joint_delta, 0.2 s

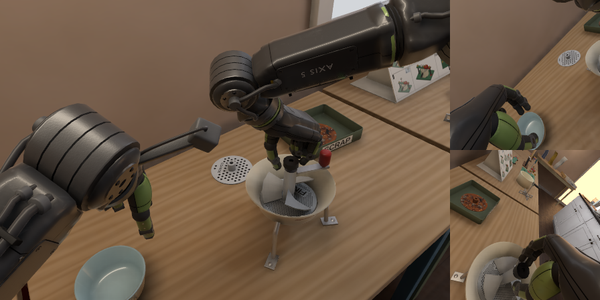R joints 128 8 -127 79 -62 107 -25, 481 -141 200, 1 -2 -100, -23 -97 2, 34, tips 15 22 124, 25 71 125, 6 71 126, -10 41 57, -22 40 52. L joints 107 46 -79 111 80 -85 54, 481 140 246, 0 -1 -100, -98 21 0, 40, tips 15 -19 125, 24 -74 125, 6 -74 125, -10 -40 66, -21 -40 59. Torso joints 283. Base. Camera 161 183 590, 67 -39 -62, -55 -83 -7

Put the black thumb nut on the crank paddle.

R542553523646377404337499t499501500i499500500m500500499r500499505l500499504 L500500500500500500500499t500500500i500500500m500500500r500500500l500500500 B500500500
